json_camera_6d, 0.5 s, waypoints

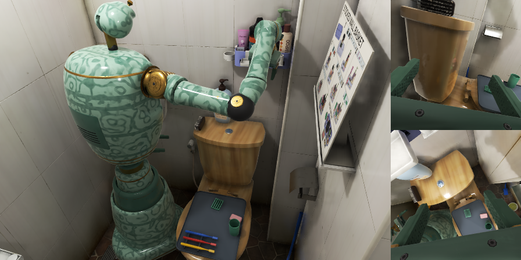R 274 -235 1122, 12 49 86, 85 40 -34, 82. L -176 78 1580, 99 1 -14, -12 61 -78, 106. Base. Camera 1228, -7 -80 -60
{"right": {"position": [0.274, -0.235, 1.122], "rotation": [0.511, -0.777, 0.368, 0.851, 0.398, -0.342], "gripper": 0.082}, "left": {"position": [-0.176, 0.078, 1.580], "rotation": [-0.078, -0.790, -0.609, -0.119, 0.614, -0.781], "gripper": 0.106}, "base": [0.000, 0.000, 0.000]}

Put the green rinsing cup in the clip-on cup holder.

{"right": {"position": [0.268, -0.130, 1.153], "rotation": [0.807, -0.499, 0.316, 0.587, 0.617, -0.524], "gripper": 0.072}, "left": {"position": [-0.176, 0.078, 1.580], "rotation": [-0.077, -0.791, -0.607, -0.118, 0.612, -0.782], "gripper": 0.106}, "base": [0.000, 0.000, 0.000]}
